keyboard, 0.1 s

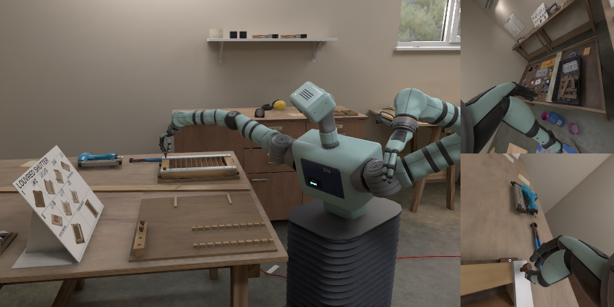R -335 544 1955, 0 100 0, -79 0 61, 15, tips 13 25 104, 20 53 105, 5 53 106. L 425 338 984, 0 100 0, 53 0 84, 81, tips 13 10 103, 18 -89 104, 3 -90 105. Base. Camera 1441, 0 28 96, 100 0 0

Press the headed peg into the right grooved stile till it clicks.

R> a1
